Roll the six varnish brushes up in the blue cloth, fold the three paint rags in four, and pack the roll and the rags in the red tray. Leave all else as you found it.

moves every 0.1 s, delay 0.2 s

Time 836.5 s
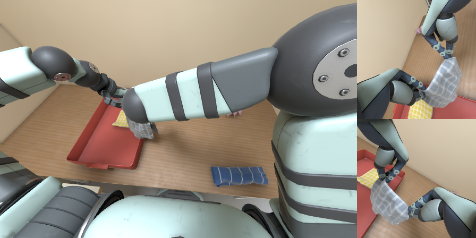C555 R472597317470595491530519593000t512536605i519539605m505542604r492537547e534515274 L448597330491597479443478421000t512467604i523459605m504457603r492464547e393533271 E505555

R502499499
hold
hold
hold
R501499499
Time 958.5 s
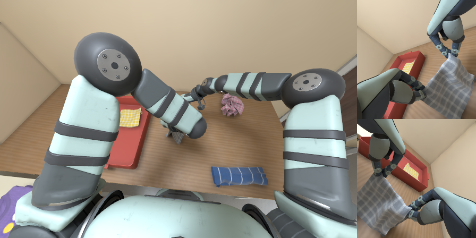C555 R507624350493599489408498540000t513530605i520542605m507542605r492536547e570542296 L491623324506599510577502436000t514469606i521457606m508456606r492464547e473525291 E505555

R499478496500504499500 L495479500500506500500
R499480496500503499500 L495481500499506500500
R500482496499504499500 L494482501499506499500
R499485495499508499500 L493485501500508499500
R498487494500511499500 L491487501500511500500
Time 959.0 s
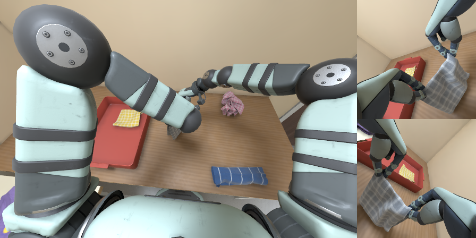C555 R507613349494599490411499546000t512530605i520542605m507542605r492536547e571535292 L489613325508599509570500429000t514469606i521457606m508456606r492464547e466518287 E505555

R496487492500512500500e504492493 L488488501500513500500
R494488492500513500500 L486488502500514500500
R493489491500514500500 L484489502500514500500
R492489490500514500500 L482489503501514500500
R490490489500514500500 L480490503500514500500
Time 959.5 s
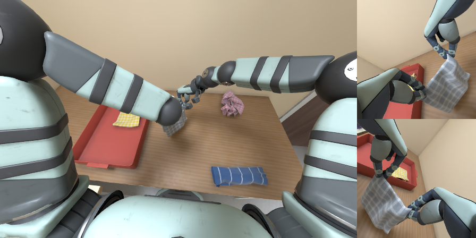C555 R505606346492599491424500565000t512530605i520541605m507542605r492536547e572529288 L483606326511599506552500415000t514469606i521457606m508456606r492464547e452512284 E505555

R489491489500514500500 L480491503500514500500
R489492489500515500500 L480492503501515500500
R490494488500515500500 L481493502500515500500
R489495487500515500500 L482494501500515501500
R489495488499515500500 L483496501499515501500e458516494
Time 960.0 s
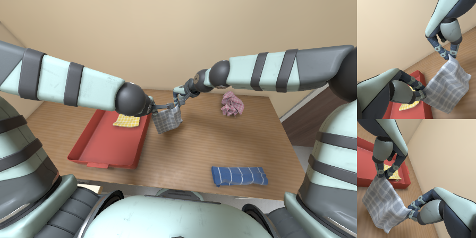C555 R500601340490599493445500583000t512530605i520541605m507542605r492536547e568522283 L473601328512599504527500404000t514469606i521457606m508456606r492464547e430512280 E505555

R489496488498514501500 L484496501498515501500
R490497488496514502500 L485497502497514502500
R490498488496514502500 L487497501497514503500
R490498488496514502500 L488497500496515503500
R490498487496514502500 L488497500496514503500
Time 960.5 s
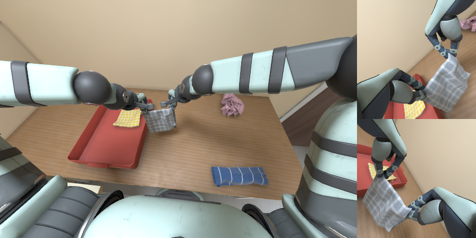C555 R493599334486599493470503595000t512530605i520541605m506542604r492536547e560517280 L464599330510599497499497400000t514468606i521457606m508456606r492464547e409519275 E505555

R489497487497514502500 L488497501497514503500
R488497487497513502500 L489497501497513502500
R488498487496513502500 L489497501497513502500
R489499487496513502500 L490498500497513503500
R489499487497512502500 L491499500497512503500
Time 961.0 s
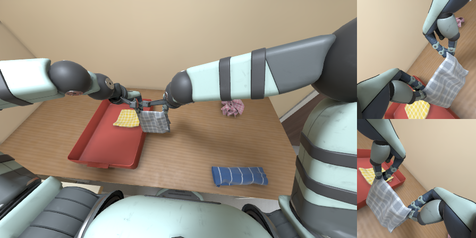C555 R486598328480598491495508600000t511530605i520541605m506542604r492536547e551515278 L457598330504599488473490404000t514469606i521457606m508456606r492464547e399526271 E505555

R489498488497511502500 L492498500497512502500
R489498488497511502500 L492498500497511502500
R489499488497511502500 L492499500497511502500
R490500488498510502500 L493499499497510502500
R490499489498510502500 L494499499498509502500
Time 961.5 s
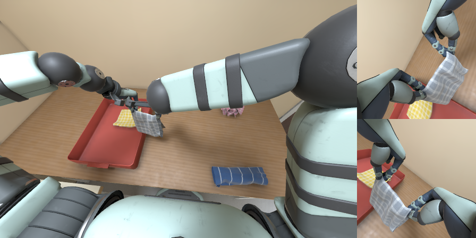C555 R479598322474596490518515597000t511530605i520541605m506542604r492536547e542514276 L452598331496598482453483413000t514469606i521457606m508456606r492464547e396528270 E505555

R491499489498509502500 L494499500498509502500
R495499493499505501500
hold
hold
hold
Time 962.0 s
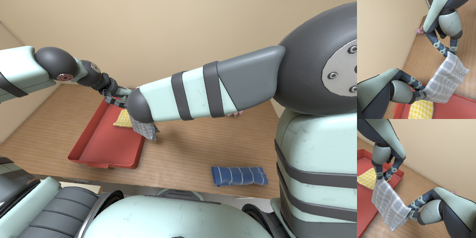C555 R474598318470595491531518593000t511530605i520541605m506542604r492536547e536514274 L448597331491597479442478422000t514469606i521457606m508456606r492464547e396529270 E505555

hold
R501500498 B500501502
B500507513
B501516529
B501524545
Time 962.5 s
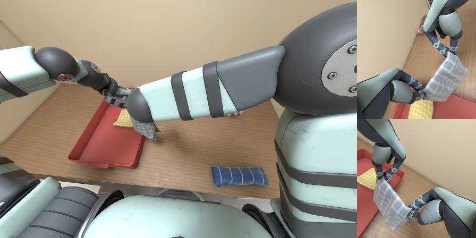C555 R474598318470595491531518593000t511530605i520541605m506542604r492536547e535514274 L448597331491597479442478421000t514469606i521457606m508456606r492464547e396528271 E505555

B501530557
B500535564
B500536566
R501498497500500500500 B500534563
B500530556
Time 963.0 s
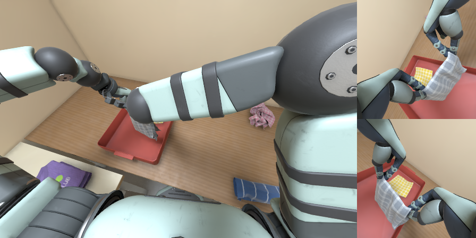C555 R474598317470595491531519593000t511530605i520541605m506542604r492536547e539514272 L448598331491597479442478421000t514469606i521457606m508456606r492464547e399529272 E505555

B500523544
B500515529
L504499499 B500507513
hold
hold
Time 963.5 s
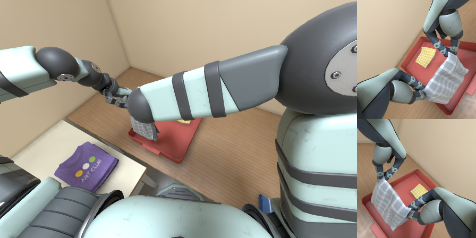C555 R475598317470595491531518593000t512530605i520541605m506542604r492536547e538514274 L449598331492597479442478421000t514469606i521457606m508456606r492464547e398528271 E505555

L501499499500501500500
R499500499
hold
hold
hold
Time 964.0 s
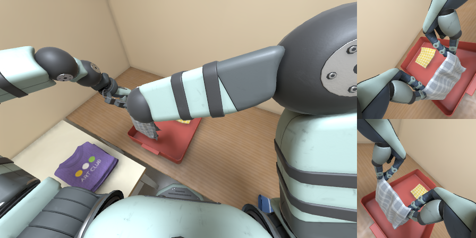C555 R474598318470595491531519593000t512530605i520541605m506542604r492536547e535514274 L448597331491597479441478422000t514469606i521457606m508456606r492464547e395529270 E505555

hold
hold
hold
hold
hold
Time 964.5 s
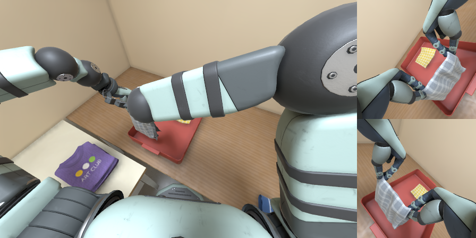C555 R475598318470595491531519593000t512530605i520541605m506542604r492536547e535514274 L448597331491597479441478422000t514469606i521457606m508456606r492464547e395529270 E505555

hold
hold
hold
hold
hold
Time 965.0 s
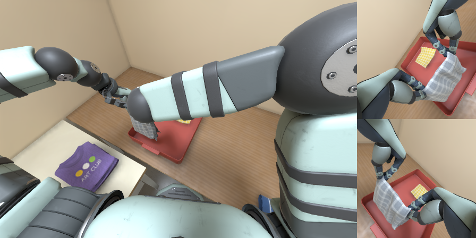C555 R475598318470595491531519593000t512530605i520541605m506542604r492536547e535515274 L448597331491597479441478422000t514469606i521457606m508456606r492464547e396529270 E505555

hold
hold
hold
hold
hold
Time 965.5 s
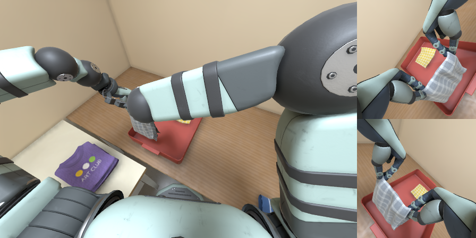C555 R475598318470595491531519593000t512530605i520541605m506542604r492536547e535514274 L448597331491597479441478422000t514469606i521457606m508456606r492464547e396529270 E505555

hold
hold
hold
hold
hold
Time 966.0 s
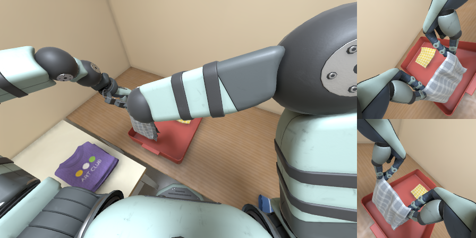C555 R475598318470595491531519593000t512530605i520541605m506542604r492536547e535515274 L448597331491597479441478422000t514469606i521457606m508456606r492464547e396529270 E505555

hold
hold
hold
hold
hold
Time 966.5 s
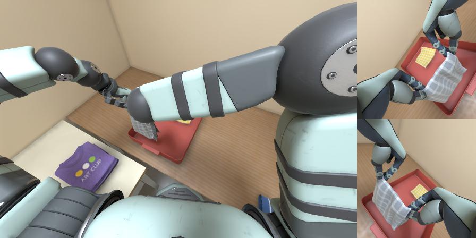C555 R475598318470595491531519593000t512530605i520541605m506542604r492536547e535515274 L448597331491597479441478422000t514469606i521457606m508456606r492464547e396529270 E505555

hold
hold
hold
hold
R501500499 L501500499
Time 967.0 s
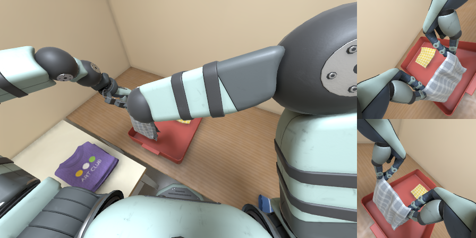C555 R475598318470595491531519593000t512530605i520541605m506542604r492536547e535515274 L448597331491597479441478422000t514469606i521457606m508456606r492464547e396529270 E505555

R500506499499500502500 L501506499500500502500
R500512499499501505500 L500512500499500505500
R501515500499501506500 L500515500498501506500
R501516501498501506500 L501516500498501506500
R501516500498501506500 L501516500499501506500
R500515499499500506500 L500516499499501506500
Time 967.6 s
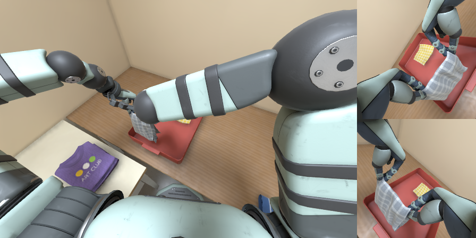C555 R474602318465593490531521593000t512530605i520541605m506542604r492536547e537517277 L448602331486596478442474423000t514469606i521457606m508456606r492464547e398528273 E505555

R501515499498500505500 L501515499498500505500
R502516500496501505500 L502515500497500505500
R502516501495500504500 L502516501496500504500
R502517501495500503500 L502517501495500503500
R502516501495500504500 L501516502494500503500
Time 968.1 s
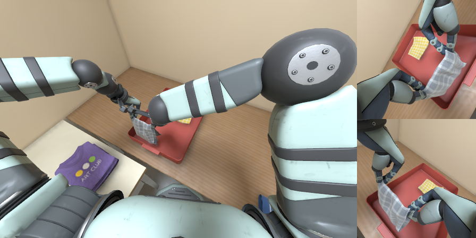C555 R474611318455588486529529591000t512530605i520541605m507542604r492536547e540522284 L448611331475593474445465425000t514469606i521457606m508456606r492464547e404527280 E505555

R502514502495500503500 L501515502494500503500
R503511503495500503500 L503512502495500503500
R504509503495500502500 L504509503496500502500
R505506506497500502500 L505506506497500501500
R506504509 L506504509
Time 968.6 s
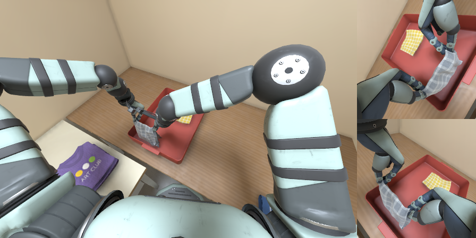C555 R474620319450584477527540588000t512530605i520541605m507542604r492536547e543529290 L448620332470589464447454429000t514469606i521457606m508456606r492464547e411529288 E505555

R508503512499500501500 L507503513499500501500
R509503515 L509502515
R511502518499500501500 L510502517499500501500
R511502518499500501500 L510503518
R511503517499500501500 L510503518499500501500
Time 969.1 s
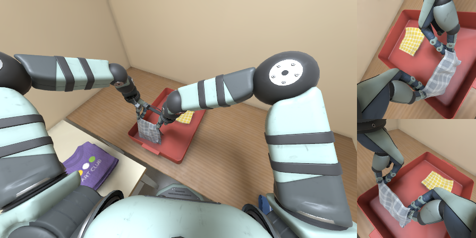C555 R477623326449582474527544586000t512530605i520541605m507542604r492536547e547533293 L452623339469587461448450431000t514469606i521457606m508456606r492464547e419531294 E505555

R510504517499500500500 L510503517
R509504515499500500500 L509504515
R508505513 L508506513500500500500
R507507512 L507507512
R508509512 L507508512
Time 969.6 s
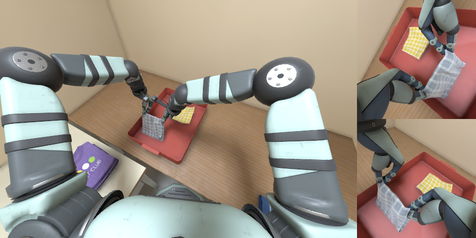C555 R482625335448581472526546585000t512530605i520541605m507542604r492536547e550536295 L456625349468585459449448432000t514469606i521457606m508456606r492464547e428534300 E505555

R507509512 L507510511
R507509511 L506510511
R506510509 L505510510
R506510508 L505510508
R506510507 L505510507
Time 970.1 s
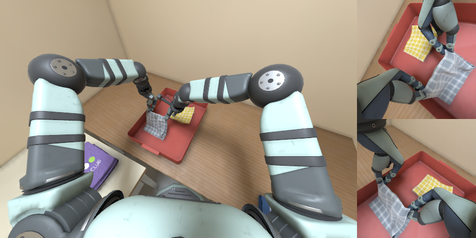C555 R486630342448581472526546585000t512530605i520541605m507542605r492536547e550541297 L460630356468585459449448432000t514469606i521457606m508456606r492464547e435540305 E505555

R505510506 L504510506
R504511506 L504511505
R504511505 L504511505
R504510504 L503510505
R503510504 L503510504
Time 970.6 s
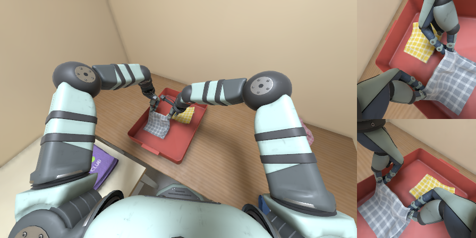C555 R488636347448581472526546585000t512530605i520541605m507542605r492536547e550546299 L462636360468585459448448432000t514469606i521457606m508456606r492464547e440546308 E505555

R503510504 L503510503
R503509503 L502509503
R503508503 L502508503
R503508502 L502509502
R503508502 L502508502
